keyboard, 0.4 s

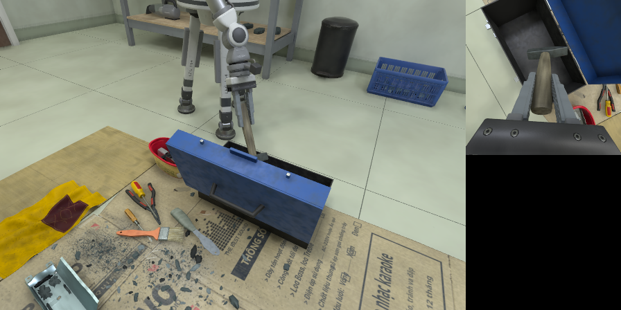R 58 405 689, 18 92 -34, -89 0 -46, 28. Camera 696, 3 61 79, 100 -4 0

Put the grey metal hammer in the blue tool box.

> d3 s1 x28
